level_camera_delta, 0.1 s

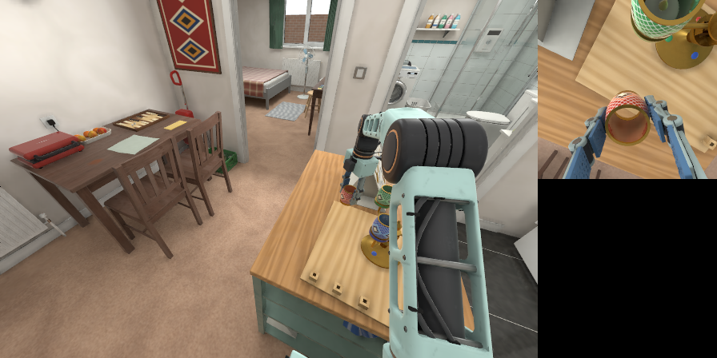R 313 525 553, 1 100 0, 28 0 -96, 56. Base. Camera 1509, 0 63 78, 100 0 0

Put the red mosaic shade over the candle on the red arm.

R510444491500500501495 B500500500
